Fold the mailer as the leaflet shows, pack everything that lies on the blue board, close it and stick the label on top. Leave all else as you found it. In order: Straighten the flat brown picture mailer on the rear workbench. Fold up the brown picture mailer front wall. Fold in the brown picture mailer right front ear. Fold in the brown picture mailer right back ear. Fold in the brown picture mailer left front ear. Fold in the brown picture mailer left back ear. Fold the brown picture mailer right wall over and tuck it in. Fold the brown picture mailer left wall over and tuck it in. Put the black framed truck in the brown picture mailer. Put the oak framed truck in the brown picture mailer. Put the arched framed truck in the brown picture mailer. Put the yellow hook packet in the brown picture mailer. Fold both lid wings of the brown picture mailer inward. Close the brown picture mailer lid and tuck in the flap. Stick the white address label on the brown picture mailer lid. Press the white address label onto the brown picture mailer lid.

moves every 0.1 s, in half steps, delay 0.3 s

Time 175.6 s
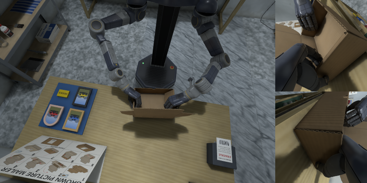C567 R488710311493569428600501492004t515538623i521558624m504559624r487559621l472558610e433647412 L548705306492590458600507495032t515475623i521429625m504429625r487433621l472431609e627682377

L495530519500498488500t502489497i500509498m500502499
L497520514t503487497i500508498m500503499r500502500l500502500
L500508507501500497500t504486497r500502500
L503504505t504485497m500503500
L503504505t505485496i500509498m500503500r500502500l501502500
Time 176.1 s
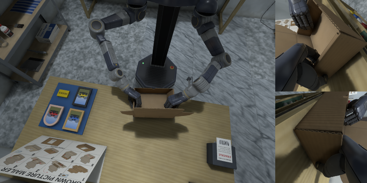C567 R488710311494569428600501492004t515539623i521558624m504559624r487559621l472559610e433647413 L549708308497590457600501497023t514472623i521436625m504433624r487436621l472434609e629681377

L504502502t505484495i499512497
L504502502t505484495i499514497m500505499r500502500l500502500
L508500502t504482494i499515496l500502500
L510500501t504481494i500516496m500506498r501503499
hold
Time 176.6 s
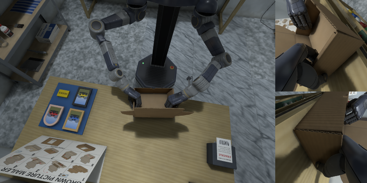C567 R488710311494569428600501493004t515539623i521558625m504559624r487560621l472559610e433648413 L550708309498590457600500497020t514469623i521434625m504435624r487438621l473436609e629681378

L506498499t504480493i500518494m500507497r501504499
R494518501 L506494499
L505492497t504479492i499519494
Lt504478491i499520493m500507497
Lt504477490m500508497r500504498
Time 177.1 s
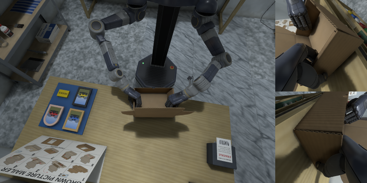C567 R488710311495569428600501493004t515539623i521558625m504559624r487560621l472559610e433648413 L550708309498591458600501496019t515468623i521433626m504435625r488438622l473438609e630681378

hold
Lt505475490i499521493
hold
Lt505474489i499522492m501509497
hold
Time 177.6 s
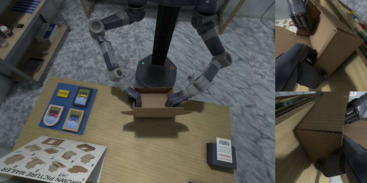C567 R488710311495569428600500493004t515539623i521558625m504560624r487560621l472559610e433648413 L550707309498591458600500496018t515467623i521434626m504436624r488439621l473438609e630681378

Lt505472488i500523492m501510497l500503500
hold
L501500497
L497502499t505474488m500508497r500503500l500502500
L492504502t504482493i500512496m500505498r500502500l500502500
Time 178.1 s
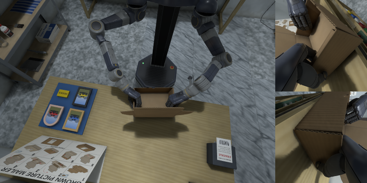C567 R488710311495569428600500493004t515539623i521558625m504560624r487560621l472559610e433648413 L551707309498591458600500496011t515465622i520438625m504439624r488440621l473439609e630681378

L489504502t503490497i500507498m500503500r500501500l500501500
L489504502t501496499i500502499m500501500r500500499
L489506502t500498499i499499500m500499500r500499500l500499500
L489506502t500499499i499498500m500498500r500497500l500497500
L490506503t500496499i499500500m500499500r500499500l500499500
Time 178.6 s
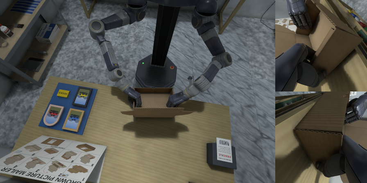C567 R488710311495569428600500493005t515539623i521558625m504559624r487560621l472559610e433648413 L551707309499591457600500497005t516463623i521443624m505443623r488442621l472442609e630681378

L490506503t501497499i500499500m500498500r500499500l500498500
L489506502t501499499i500496500m500496500r500496500l500496500
L489508502t502505500i501491501m500492501r500492501l501491500
L489508502t502503500i501494501m500495501r500494501
L494504501l500494500
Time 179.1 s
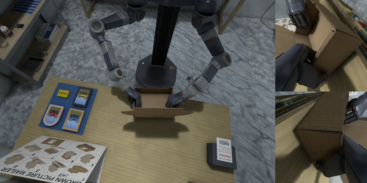C567 R488710311494569428600501493005t515539623i521558625m504559624r487560621l472559610e433648413 L550708309499590457600500497011t514467623i520442624m505441623r488441620l472441609e629682378

L501500502t501500500i500498500m499498501r500502501l500501500
L503498501t501492499i500502499m500499500r500505500l499505500
L504498500t501484497i500506499m500502500r500504500l500505500
L504496500t502475492i499512497m500506498
L504496502t503475491i499511497m500506498
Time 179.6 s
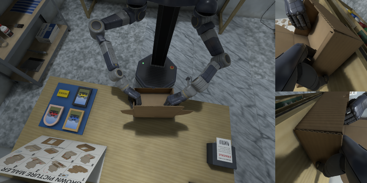C567 R488710311494569428600501493004t515539623i521558625m504559624r487560621l472559610e433648413 L549709309499591458600500497024t515473624i521435625m504435624r488434621l473432610e629682378

L502494503t503477490i500509497m500505498
L499494503t504477489i500509496m500503499
L498496501t504476489i500513495m500505499r500501500l500501500
Li499515494m500506499r500504500l500503500
L497494502l500504500
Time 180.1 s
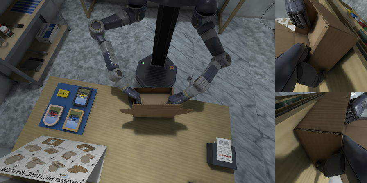C567 R488710311495569428600500493004t515539623i521558625m504559624r487559621l472559610e433648413 L551709309499591458600500497005t515461622i520442623m504440623r488438621l473436609e630682378

L497490502t503476489i499517494m500507498r500504500
Lt504475488r500505498l500502500
L498496501t504474488l500503499
hold
hold
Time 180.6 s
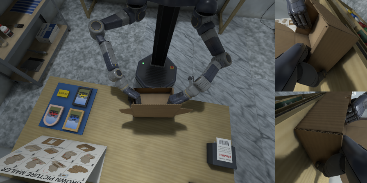C567 R488710311495569428600500493004t515539623i521558625m504559624r487559621l472558610e433649413 L551707309498591458600500497004t515460622i521442624m504441624r487440622l472440610e630682378

hold
R500512500t502516494i500493498 L500506500487500501500t503477490i499513495r501503499l501501500
R500506500 L500512500472500500500t502481492i499511496m501504498r501502499e520526525
Rt502514495i500494498m501497499 L501514502466498502500t502483493i499510496e524532532
Rt501514495i500495498r500499500 L501514502466498502500t501485494r500501500l500501500e519536535
R499506503m500498499 L502514499466500502500t501487495i499509497m500503499e514538536
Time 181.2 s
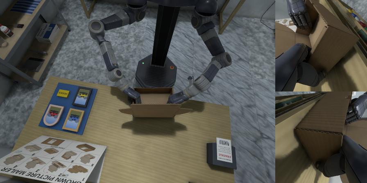C567 R488710311495569428600500493005t515539623i521558625m504559624r487559621l472558610e433649413 L551708308498589455600500496004t515461622i521443624m504442624r487441621l472441609e630682379

L503512498468500501500
R498508501t501514495i499496499 L503506498479500501500t500488496i499508497l500501500
Rr500498499 L502510499490500499500m500502499
Lt497488496
Ri500496498 Lt496488496
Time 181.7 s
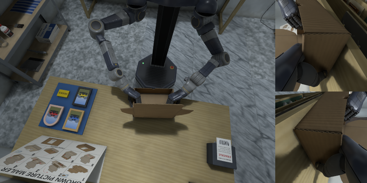C567 R488709311494568427600501493005t515538624i521558625m504559624r487559622l472559610e433647413 L551709308498571429600501497005t518462623i521443624m504442624r488441622l473441609e635691388

L503512498t496489496i500507498
L503520498490502499500
L503528498
Rr501499500 L506536499490502499500t499488496i500505498m500501500r500502499
L508542498487502498500
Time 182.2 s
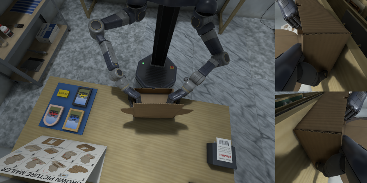C567 R488709310494568427600501493005t515538624i521558624m504559624r487559621l472559610e433648413 L551709308498571430600501498005t518462623i521443625m504442624r488441622l473442610e635691388

L508542498
Rr500498499 Li499505498l500501499
Lt500489496
hold
L506528499
